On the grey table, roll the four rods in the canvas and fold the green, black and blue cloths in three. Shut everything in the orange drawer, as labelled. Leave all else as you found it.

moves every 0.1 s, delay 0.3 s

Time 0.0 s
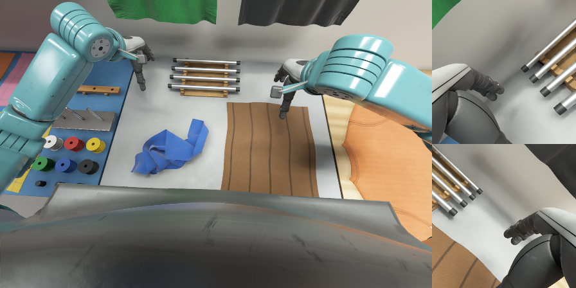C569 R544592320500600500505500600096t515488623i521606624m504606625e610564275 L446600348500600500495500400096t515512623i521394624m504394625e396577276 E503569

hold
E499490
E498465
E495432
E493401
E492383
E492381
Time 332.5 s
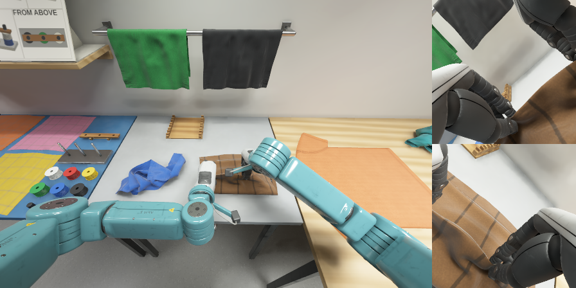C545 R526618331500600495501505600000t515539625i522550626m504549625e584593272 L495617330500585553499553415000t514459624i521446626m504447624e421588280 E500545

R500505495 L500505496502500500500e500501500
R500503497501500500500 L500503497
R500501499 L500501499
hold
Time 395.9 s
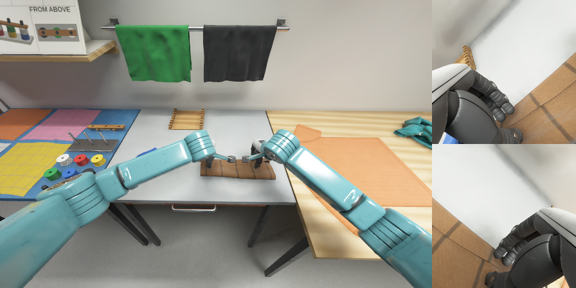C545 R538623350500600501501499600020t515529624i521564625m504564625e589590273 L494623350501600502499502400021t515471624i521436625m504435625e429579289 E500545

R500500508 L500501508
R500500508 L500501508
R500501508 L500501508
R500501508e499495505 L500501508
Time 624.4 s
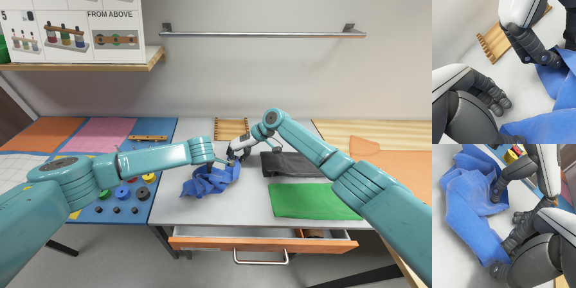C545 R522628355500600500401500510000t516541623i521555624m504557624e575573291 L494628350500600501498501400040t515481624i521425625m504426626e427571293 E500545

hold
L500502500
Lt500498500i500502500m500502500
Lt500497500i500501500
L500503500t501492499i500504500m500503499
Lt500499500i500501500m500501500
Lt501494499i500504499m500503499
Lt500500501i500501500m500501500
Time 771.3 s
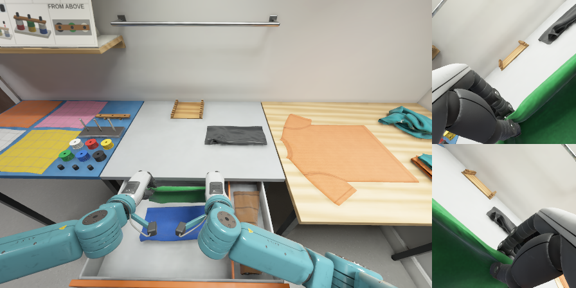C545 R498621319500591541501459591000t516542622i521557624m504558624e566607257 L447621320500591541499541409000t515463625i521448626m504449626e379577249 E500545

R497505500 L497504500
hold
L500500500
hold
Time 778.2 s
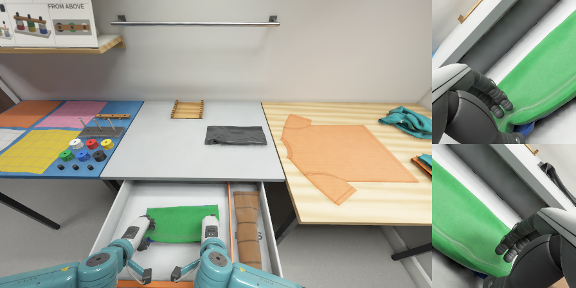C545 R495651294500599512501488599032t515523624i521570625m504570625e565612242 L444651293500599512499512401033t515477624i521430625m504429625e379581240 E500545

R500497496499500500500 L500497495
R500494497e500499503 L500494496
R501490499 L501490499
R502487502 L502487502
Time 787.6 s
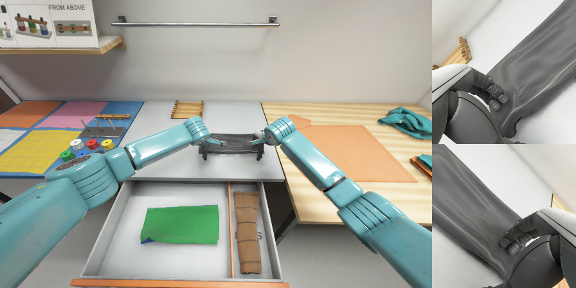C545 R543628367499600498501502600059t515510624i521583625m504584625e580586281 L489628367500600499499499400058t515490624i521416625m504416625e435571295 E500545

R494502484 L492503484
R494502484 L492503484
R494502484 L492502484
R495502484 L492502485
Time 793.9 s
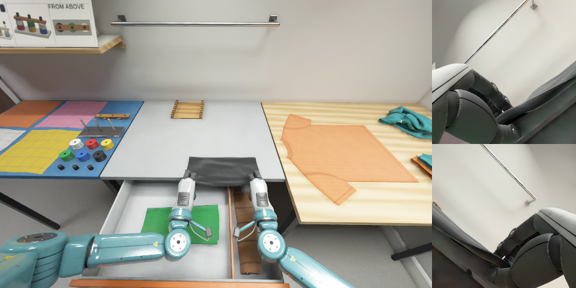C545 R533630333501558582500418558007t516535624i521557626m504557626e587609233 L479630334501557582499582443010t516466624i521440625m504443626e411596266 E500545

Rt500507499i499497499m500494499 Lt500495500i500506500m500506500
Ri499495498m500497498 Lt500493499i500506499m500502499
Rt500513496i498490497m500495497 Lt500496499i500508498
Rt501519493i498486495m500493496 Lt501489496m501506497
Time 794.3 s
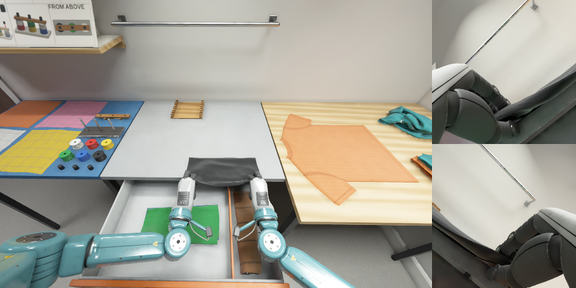C545 R533629334501558582500418558001t516536625i522552626m504552626e587609233 L479629334501557582499582443002t515463625i521445626m504448626e411596266 E500545

Rt502520492i498485494m501492496 Lt501483495i499511496m501508497
Ri499485494 L500501500t502478492i498513494m501509496
hold
Rt502520493
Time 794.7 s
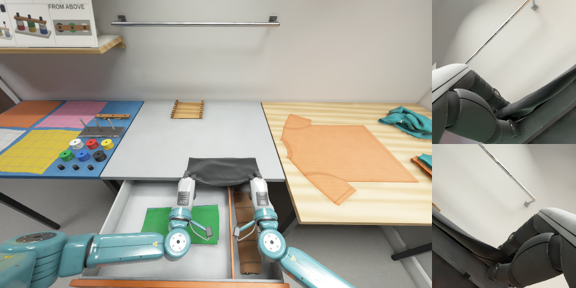C545 R533629334501557582500418557000t515538625i521553626m504552626e587609233 L479629334501557582499582443001t515464626i522447626m504448626e411596266 E500545

Li498513495
hold
hold
hold
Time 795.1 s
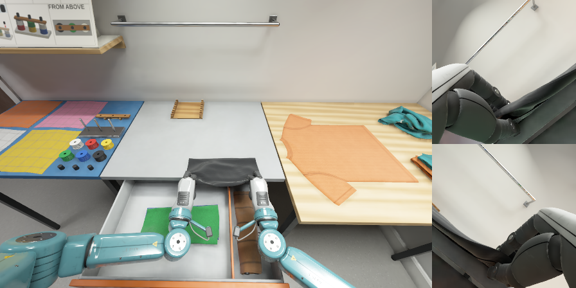C545 R533629334501557582500418557000t516538625i523552626m505551626e587609233 L479629334501557582499582443000t515462625i522447626m505449627e411596266 E500545

hold
R500501499499500500500 L500500499
R500499497 L500498498499500500500
R500497496498500500500 L500496497498500500500
R500495496497500500500 L500494497497499500500
R500493496496500501500 L500493497496499500500
R500492496495500501500 L500491496494500500500
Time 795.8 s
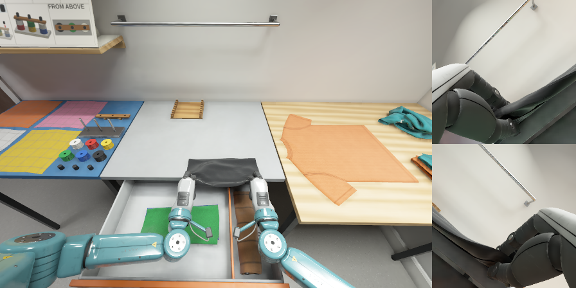C545 R533629333501558581500419558000t516538625i523551626m505551626e588609233 L479629333501558581499581442000t515462625i522447626m505449627e411596266 E500545

R500491496494501500500 L500490496494500500500
R500490496494500499500 L500491496494500500500
R500490496493500500500 L500490496494500500500
R501490496493500500500 L500489496493500500500
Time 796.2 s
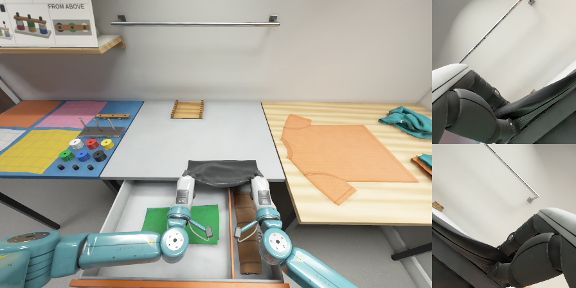C545 R533626331500564577501423564000t516538625i523551626m505551626e589608231 L479625332501564577499577436000t515462625i522447626m505449627e409595266 E500545

R500489496493500500500 L500489496492500500500
R500489496492500500500 L500489496492500500500e496493506
R500488496491500500500 L500489495492500500500e497493507
R500488496491500500500 L500489495491500501500
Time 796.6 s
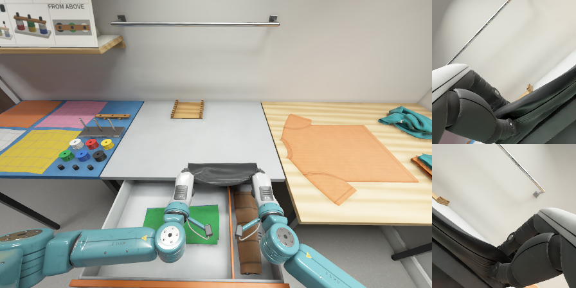C545 R533622329501571570501430571000t516538625i523551626m505551626e590608232 L479621330501571570500570429000t515462625i522447626m505449627e406593266 E500545

R500488496492500500500 L500489496491500501500
R500490496492500500500 L500489496492500500500
R500494497 L500493497
R500497499498500500500
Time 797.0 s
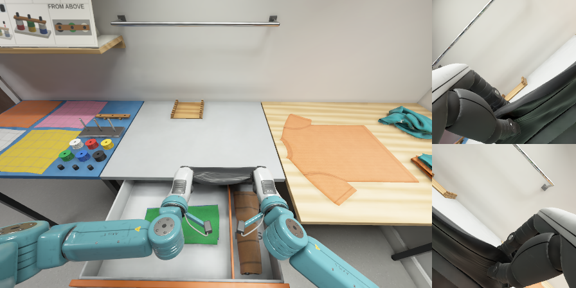C545 R533617327501580561501439580000t516538625i523551626m505551626e591607234 L479617327500580560499560420000t515462625i522447626m505449627e405590269 E500545

hold
hold
hold
hold
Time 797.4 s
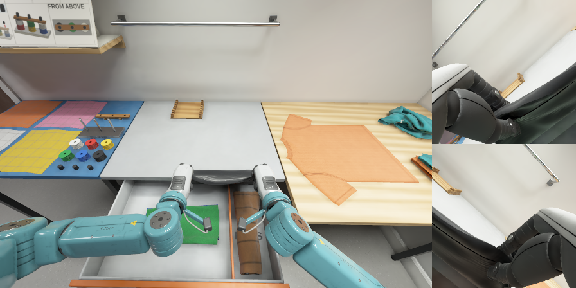C545 R533615325500583556501444583000t516538625i523551626m505551626e591607237 L479615326500583556499556417000t515462625i522447626m505449627e405589270 E500545

hold
R499496497498500500500 L499496498497500500500
R499492494495500500500 L499491495494500500500
R499490494494501500500e499499509 L499489494494500500500
R499490494494500500500 L499490493494500500500
R498490494494500500500 L498491494494500500500
R497491493495500500500 L497492494494500500500
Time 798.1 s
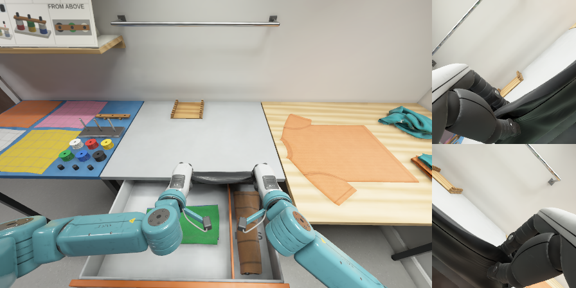C545 R532613324500585553501447585000t516538625i523551626m505551626e590607238 L478613325500585553499553415000t515462625i522447626m505449627e405589270 E500545

R495493493496500500500 L496493494496500500500
R494495493497500500500 L494495493497500500500
R492497494497500500500 L492497493497500500500
R490499495 L490499494
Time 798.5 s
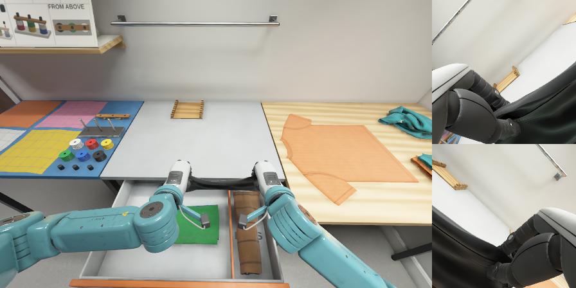C545 R531609321500589546501454589000t516538625i523551626m505551626e589607241 L478609322501589545499545411000t515462625i522447626m505449627e404587272 E500545

R488500496498500500500 L488500496498500500500e488494496
R487501497 L487501497e486492496
R485502498 L485503498
R484504499 L484504499
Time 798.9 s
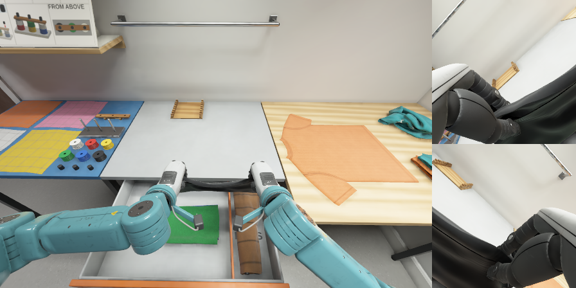C545 R528608318500591542501458591000t516538625i523551626m505551626e584608243 L474608319501591542499542409000t515462625i522447626m505449627e401586270 E500545

R483504500 L483504500
R483504501 L483504501
R483504501 L483504501
R483504500 L483504500
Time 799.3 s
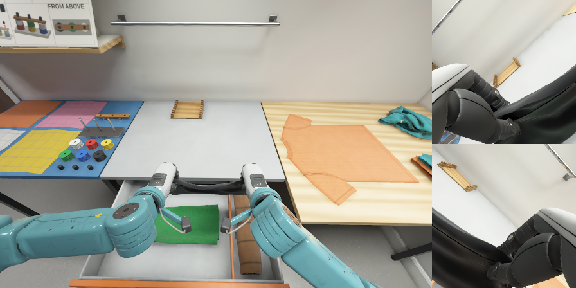C545 R522609317500591541501459591000t516538625i523551626m505551626e578610244 L468609318501591540499540409000t515462625i522447626m505449627e394583267 E500545

R483504500 L483504500
R484505501e489500505 L484504501
R485505502 L485505501
R485506501 L485506502
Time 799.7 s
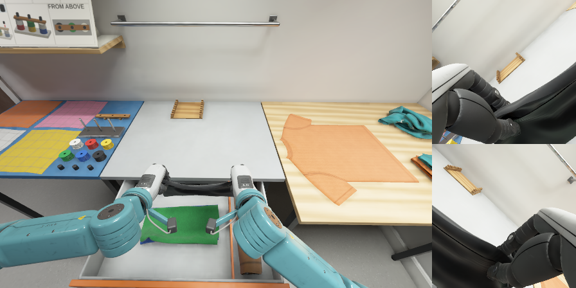C545 R514610317500591541501459591000t516538625i523551626m505551626e572611245 L460610318501591540499540409000t515462625i522447626m505449627e387579262 E500545

R486506501 L486507502
R487507501 L487507501
R488507502 L488507501
R488507502 L488507502e492491495
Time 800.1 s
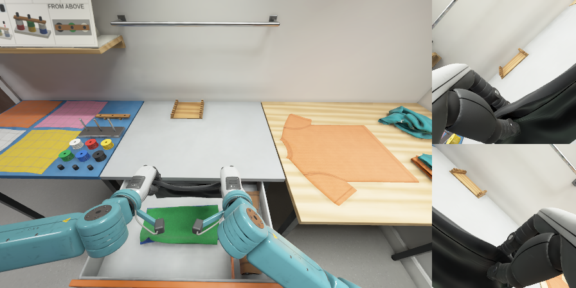C545 R508613318501591541501459591000t516538625i523551626m505551626e566611246 L454612319501591540499540409000t515462625i522447626m505449627e382576257 E500545

R488507502 L488508502
R489508502 L488507502
R490507501 L489507501
R491507501 L491507501
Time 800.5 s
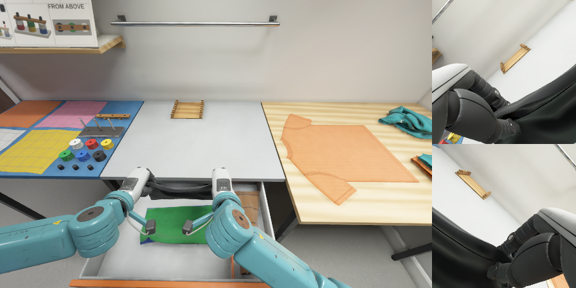C545 R502616319500591541501459591000t516538625i523551626m505551626e562611246 L448616319501591540499540409000t515462625i522447626m505449627e378572254 E500545

R493508501 L493508502
R494507502 L495508502
R495507502 L495507501
R496506501 L495506501
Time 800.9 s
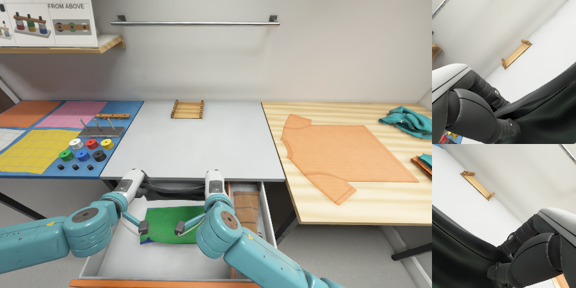C545 R498619319500591541501459591000t516538625i523551626m505551626e559611246 L444619320501591540499540409000t515462625i522447626m505449627e376570251 E500545

R497504500 L497504501
hold
hold
hold
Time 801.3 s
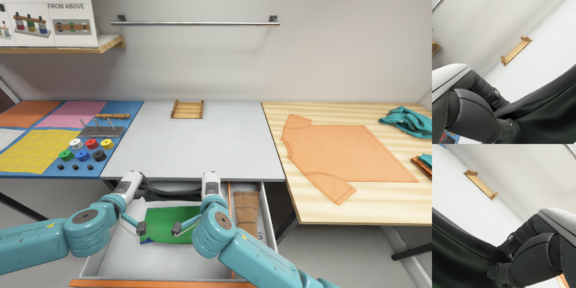C545 R495622320500591541501459591000t516538625i523551626m505551626e558611246 L441622321501591540499540409000t515462625i522447626m505449627e375570250 E500545

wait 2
R501503499 L500503499
R501506499 L500506498
R500508498 L500508498
R500508498 L500507498
R500507497e504499499 L500507497500500501500
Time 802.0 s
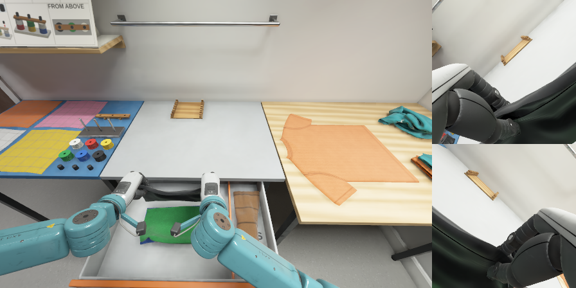C545 R495623320500591541501459591000t516538625i523551626m505551626e558611246 L441623321501591540499540409000t515462625i522447626m505449627e375570250 E500545

R501506496499500500500 L500507495
R501506495 L500507494499500500500
R500507493498500500500 L500507493498500500500
R500507492498500500500 L500507493498500500500
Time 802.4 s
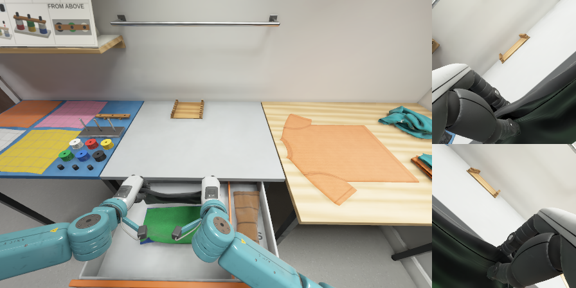C545 R495626319500591541501459591000t516538625i523551626m505551626e559612245 L441626320500592540499540409000t515462625i522447626m505449627e376571249 E500545

R500507492498500500500 L500507492
R500508492498500500500 L500507491498500500500
R500508491 L500508491498500500500
R500509491498500500500 L500509491498500500500
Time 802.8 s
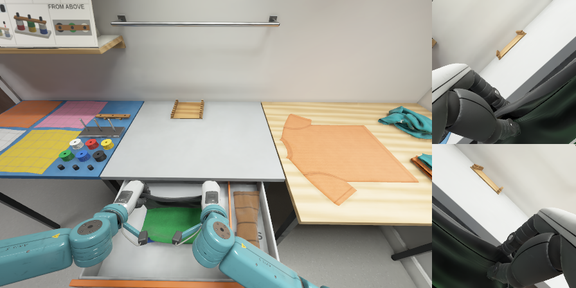C545 R495629316500592539501461592000t516538625i523551626m505551626e559612243 L441629317500592538499538408000t515462625i522447626m505449627e376572248 E500545

R500509491 L500510491498500500500
R500510492498500500500 L500510492498500500500
R500510492498500500500 L500509492498500500500
R500510492498500500500 L500509491498500500500
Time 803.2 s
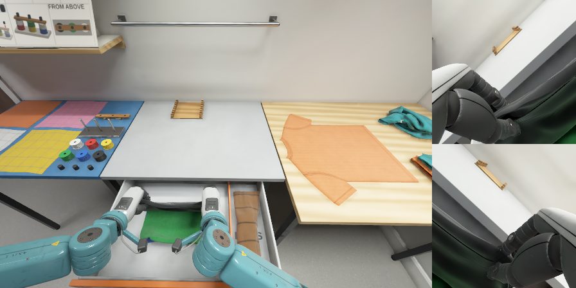C545 R495633312500593536501464593000t516538625i523551626m505551626e560613240 L441633313500593536499536407000t515462625i522447626m505449627e376573247 E500545

R500509491498500500500 L500509491498500500500
R500509492498500500500 L500509492498500500500
R499509492498500500500 L500509492498500500500
R499509492498500500500e502501498 L500510492498500500500e500500501
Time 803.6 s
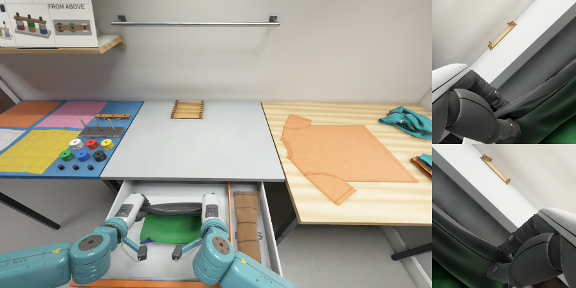C545 R495637309500594534501466594000t516538625i523551626m505551626e560613237 L441637309500594533499533406000t515462625i522447626m505449627e376574245 E500545

R500508492498500500500 L500509492498500500500
R500508493498500500500 L499508493498500500500
R500509492498500500500 L499508493498500500500
R500508493498500500500 L500508493498500500500
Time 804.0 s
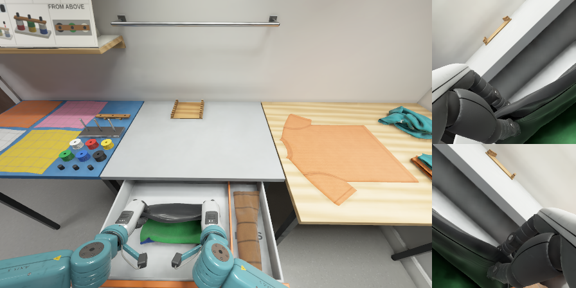C545 R495641305500595531501469595000t516538625i523551626m505551626e561613235 L441641305500595531499531405000t515462625i522447626m505449627e376575245 E500545

R500507494498500500500 L501507494498500500500
R500506495 L500506495
R500505495 L499505495
R500505495499500500500 L500505495499500500500
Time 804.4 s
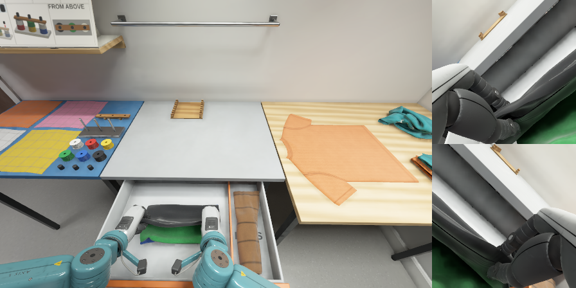C545 R495645302500596528501472596000t516538625i523551626m505551626e562614234 L441645302500596528499528404000t515462625i522447626m505449627e376576244 E500545

R500505495 L500505495
R500505496 L500505495
R500504496 L500505496
R500503497 L500503498499500500500
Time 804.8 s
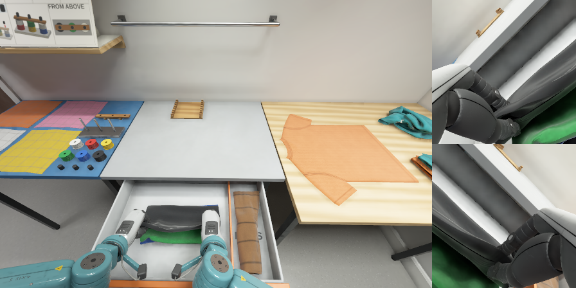C545 R495647299500596527501473596000t516538625i523551626m505551626e562614232 L441647300500596527499527404000t515462625i522447626m505449627e377576243 E500545

hold
hold
hold
R500500499498500500500t501519493 L500500499499500500500t502480493
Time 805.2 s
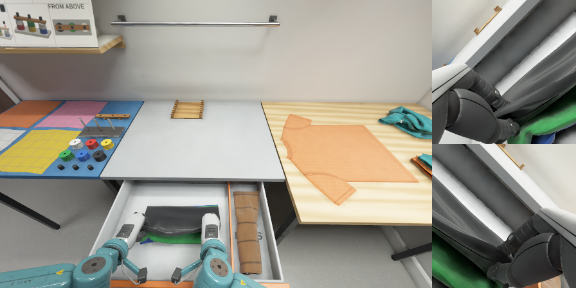C545 R495649298500596526501474596000t516538625i523551626m505551626e562614231 L441649298500597526499526403000t515462625i522447626m505449627e377577242 E500545

R500500498496500500500t500514495i497492497m499497498 L500500498497500500500t501486495i499509496m499504497
R500500497496500500500t500503498i498502499m499504499 L500500497496500500500t500496497i499500498m499496498
R500500497496500500500t500496499i499509500m500509500 L499500497497500500500t500504499i500493499m500491499
R500500497496500500500t500495499i500512500m500509500 L499500498497500500500t500505499i500493499m500491499
R500499498496500500500t500494500i500508499e500500504 L500500498497500500500t500506500i500493500m500493500
